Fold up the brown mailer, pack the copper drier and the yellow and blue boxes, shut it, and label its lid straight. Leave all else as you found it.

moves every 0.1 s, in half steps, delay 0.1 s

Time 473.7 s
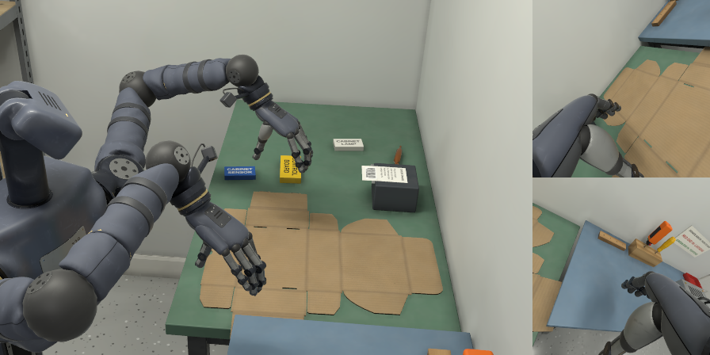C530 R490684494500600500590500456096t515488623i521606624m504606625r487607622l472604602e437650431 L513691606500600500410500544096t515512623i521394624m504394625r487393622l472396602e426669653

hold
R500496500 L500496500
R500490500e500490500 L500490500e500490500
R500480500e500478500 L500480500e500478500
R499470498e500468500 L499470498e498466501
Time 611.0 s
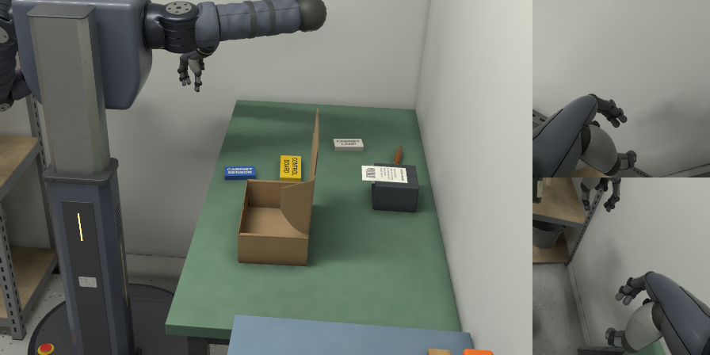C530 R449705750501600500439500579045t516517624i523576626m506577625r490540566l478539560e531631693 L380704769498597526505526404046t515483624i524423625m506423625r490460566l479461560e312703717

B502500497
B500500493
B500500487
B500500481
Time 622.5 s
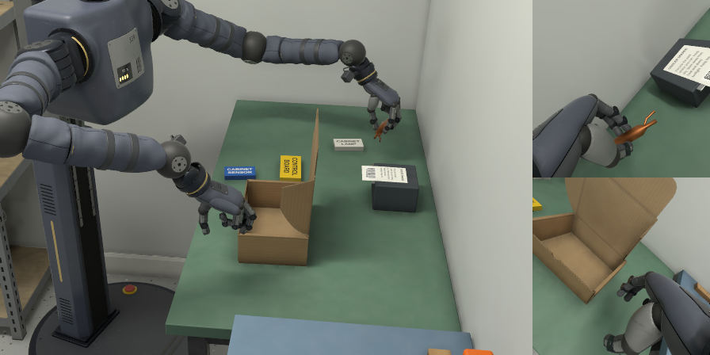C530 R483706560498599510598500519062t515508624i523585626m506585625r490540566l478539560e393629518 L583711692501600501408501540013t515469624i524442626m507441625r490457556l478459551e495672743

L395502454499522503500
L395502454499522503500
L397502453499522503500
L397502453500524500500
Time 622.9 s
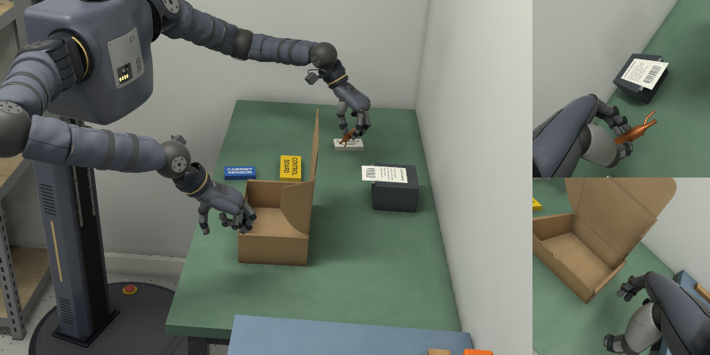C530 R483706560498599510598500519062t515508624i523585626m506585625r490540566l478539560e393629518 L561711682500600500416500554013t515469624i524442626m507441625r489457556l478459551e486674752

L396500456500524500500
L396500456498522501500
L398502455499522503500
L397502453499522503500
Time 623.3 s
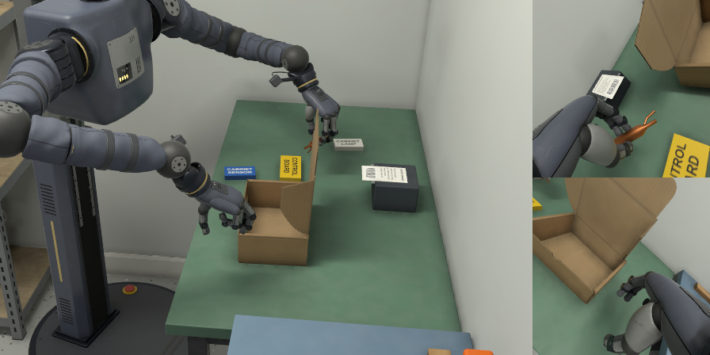C530 R483706560498599510598500519062t515508624i523585626m506585625r490540566l478539560e393629518 L538711673501600500426501568013t515469624i524442626m507441625r489457556l478459551e481674758

L397500453500522500500
L401500453500522500500
L426500436499524503500
L455500417499524503500
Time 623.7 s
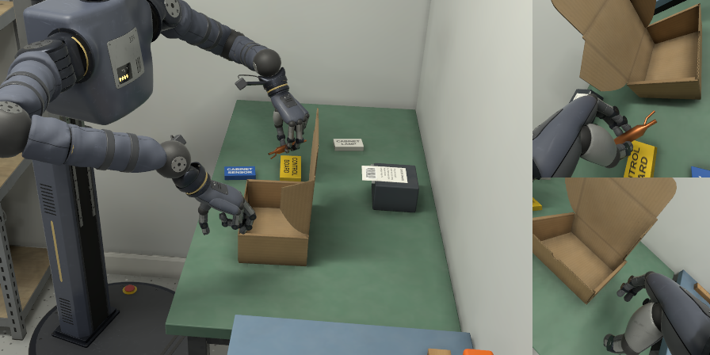C530 R483706560498599510598500519062t515508624i523585626m506585625r490540566l478539560e393629518 L517711662501600500439500579013t515469624i524442626m507441625r489457556l478459551e479676758

R501502497 L481500400500522500500
R501502497 L496500392500522500500
L499500387500522500500
L499498387500522500500
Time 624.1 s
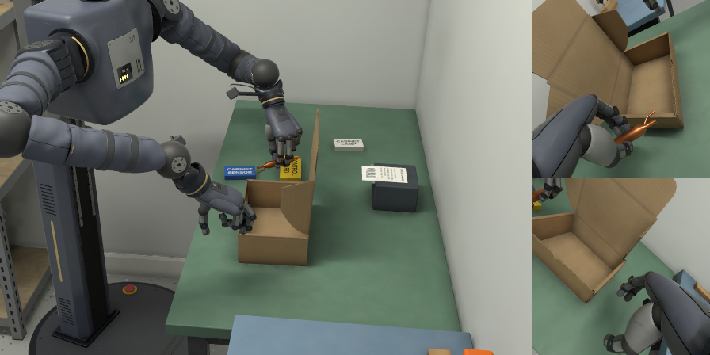C530 R483706560498599510598500519062t515508624i523585626m506585625r490540566l478539560e393629518 L513711641500600500453500588013t515469624i524442626m507441625r489457556l478459551e486686740

L501498389500522500500
L501498396498520501500
L498500436497512499500t503483494m499508497
L498500479
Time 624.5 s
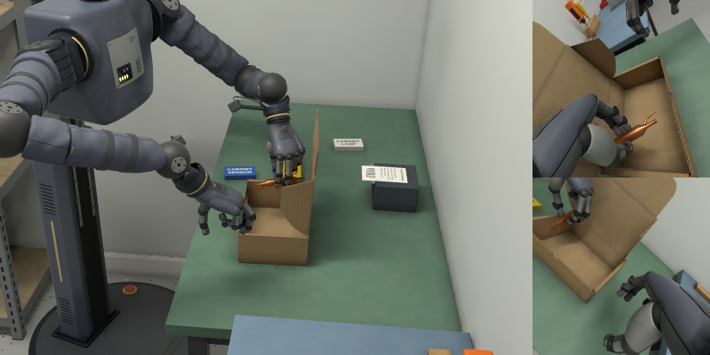C530 R483706560498599510598500519062t515508624i523585626m506585625r490540566l478539560e393629518 L513711618499600501467499595013t515469624i524442626m507441625r489457556l478459551e493688717

hold
hold
L501500502500500500500
hold
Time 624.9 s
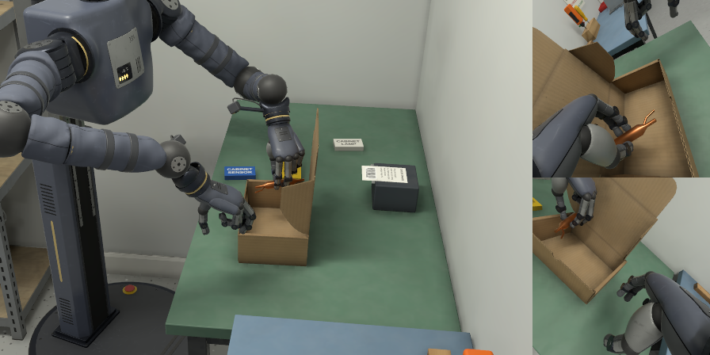C530 R483706560498599510598500519062t515508624i523585626m506585625r490540566l478539560e393629518 L513711617500600500468500595013t516469624i524442626m506442625r489457556l478459551e494689715

R500500500 L499518498
R498498501 L500550500
R499498503 L499574503
L499582503
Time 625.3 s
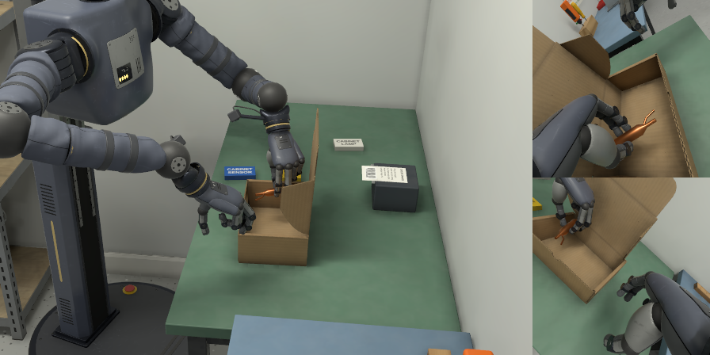C530 R483706560498599510598500519062t515508624i523585626m506585625r490540566l478539560e393629518 L513718617500600500468500595013t516469624i524442626m506442625r489457556l478459551e492690715

L500572500
L499552498
L500534500
L501526502
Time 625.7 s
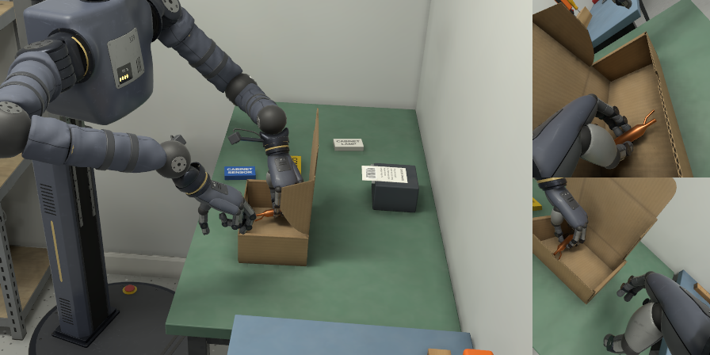C530 R483706560498599510598500519062t515508624i523585626m506585625r490540566l478539560e393629518 L513732617500600500468500595013t516469624i524442626m506442625r489457556l478459551e487695717

R500500500 L498518501
L500508500
hold
hold
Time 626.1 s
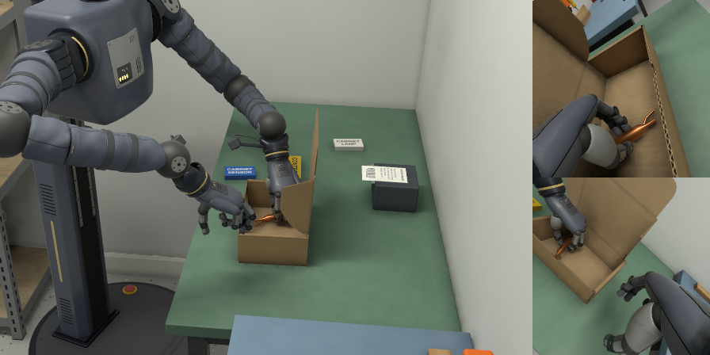C530 R483706560498599510598500519062t515508624i523585626m506585625r490540566l478539560e393629518 L513735617500600500468500595013t516469624i524442626m506442625r489457556l478459551e486696717

Lt502487496i498507497m500505497
Lt500495499i499502499m500502499
Lt500501500i500499500m500499500
Lt500502500i500498500m500498500
Lt500503500i500497500m500496500
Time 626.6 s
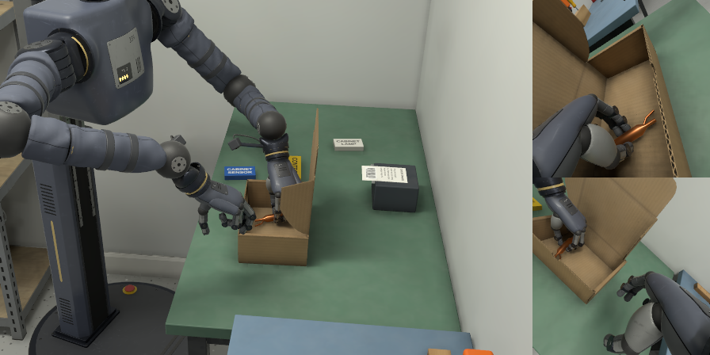C530 R483706560498599510598500519062t515508624i523585626m506585625r490540566l478539560e393629518 L513735617500600500468500595015t515471624i524441626m506441625r489457556l478459551e486696717

Lt500504500i500496500m500496500
Lt500511500i500486500m500487500r500500503l500500503
Lt500518500i500481500m500480500r500501504l500501503
Lt500523500i500474500m500477501r500502507l501502506
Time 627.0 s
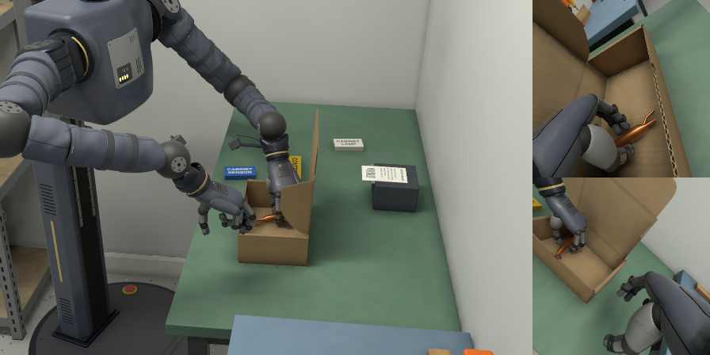C530 R483706560498599510598500519062t515508624i523585626m506585625r490540566l478539560e393629518 L513735617500600500468500595026t515476624i524436626m506435625r490457556l478459551e486696717

Lt500522500i500476500m500477500r500501504l501501504
Lt500513500r500499503l500500503
Li500493499r500500502l500500502
Lr500500502
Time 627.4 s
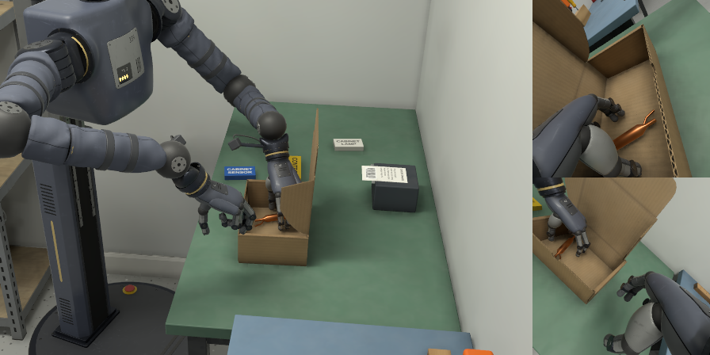C530 R483706560498599510598500519062t515508624i523585626m506585625r490540566l478539560e393629518 L513735617500600500468500595079t515501625i524406626m506408626r490459563l478460557e486696717

Lm500499500
L500492500r500500501l501500501
L499456496r500501501
L499418488
